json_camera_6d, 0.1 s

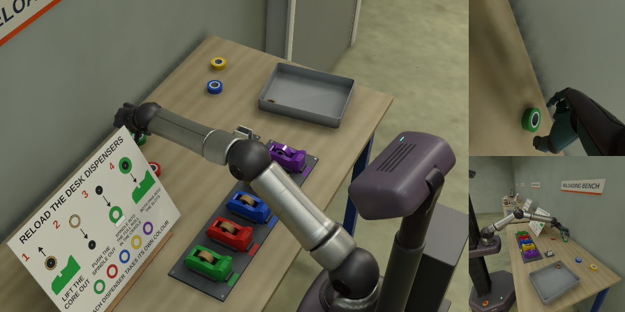R -288 -78 2028, 21 19 96, -93 -26 25, 42, tips 15 7 124, 15 86 125, 7 44 74, -9 40 65, -21 39 59. Base. Camera 1440, 0 -70 -72
{"arm": {"position": [-0.288, -0.078, 2.028], "rotation": [-0.301, 0.946, -0.122, -0.931, -0.264, 0.253], "gripper": 0.042, "thumb": [0.015, 0.007, 0.124], "index": [0.015, 0.086, 0.125], "middle": [0.007, 0.044, 0.074], "ring": [-0.009, 0.040, 0.065], "little": [-0.021, 0.039, 0.059]}, "base": [0.000, 0.000, 0.000]}

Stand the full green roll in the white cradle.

{"arm": {"position": [-0.287, -0.072, 2.031], "rotation": [-0.301, 0.946, -0.122, -0.931, -0.264, 0.253], "gripper": 0.043, "thumb": [0.016, 0.007, 0.124], "index": [0.015, 0.086, 0.125], "middle": [0.006, 0.043, 0.074], "ring": [-0.010, 0.041, 0.065], "little": [-0.021, 0.039, 0.060]}, "base": [0.000, 0.000, 0.000]}
